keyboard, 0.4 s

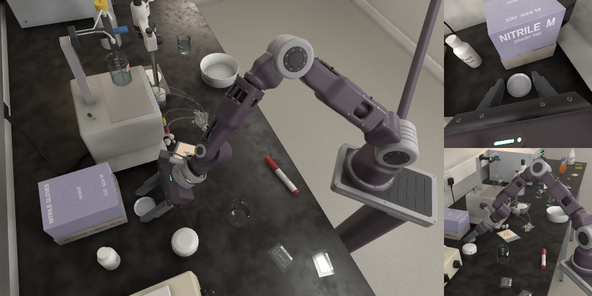R -144 719 292, -69 69 -22, -31 0 95, 63. Camera 738, 6 83 55, 100 -8 0

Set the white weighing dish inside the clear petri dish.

> x4
